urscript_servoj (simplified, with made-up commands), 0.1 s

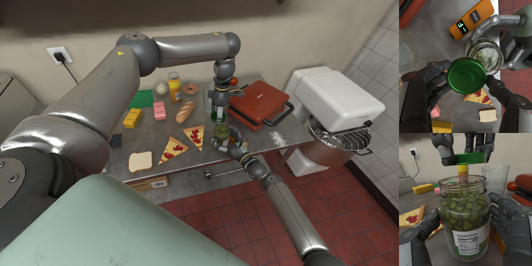R joints 27 2 -46 56 -22 21 103, 613 197 878, 45 89 -3, 89 -45 0, 76, tips 0 -48 145, 23 45 147, 0 46 146, -23 46 146. L joints 92 28 -101 65 -82 6 154, 643 240 968, -1 0 -100, -89 -45 0, 64, tips 0 42 145, 23 -32 147, 0 -39 146, -23 -32 147. Torso joints 802. Camera 124 40 1522, 54 31 -78, 50 -87 0
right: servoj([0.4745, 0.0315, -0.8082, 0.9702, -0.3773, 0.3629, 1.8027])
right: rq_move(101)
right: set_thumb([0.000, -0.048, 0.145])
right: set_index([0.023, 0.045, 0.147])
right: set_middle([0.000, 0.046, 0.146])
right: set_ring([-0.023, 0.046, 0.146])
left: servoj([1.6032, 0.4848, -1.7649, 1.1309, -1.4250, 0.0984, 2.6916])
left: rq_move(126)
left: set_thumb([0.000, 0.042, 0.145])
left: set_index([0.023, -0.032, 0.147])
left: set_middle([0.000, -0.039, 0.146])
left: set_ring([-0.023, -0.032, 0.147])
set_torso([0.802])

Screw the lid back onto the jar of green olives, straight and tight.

right: servoj([0.4707, -0.0643, -0.7860, 0.8989, -0.2785, 0.3248, 1.7680])
right: rq_move(132)
right: set_thumb([0.000, -0.012, 0.137])
right: set_index([0.023, 0.025, 0.145])
right: set_middle([0.000, 0.026, 0.144])
right: set_ring([-0.023, 0.026, 0.144])
left: servoj([1.6027, 0.4863, -1.7635, 1.1364, -1.4254, 0.0959, 2.6955])
left: rq_move(155)
left: set_thumb([0.000, 0.008, 0.136])
left: set_index([0.023, -0.012, 0.142])
left: set_middle([0.000, -0.019, 0.143])
left: set_ring([-0.023, -0.013, 0.142])
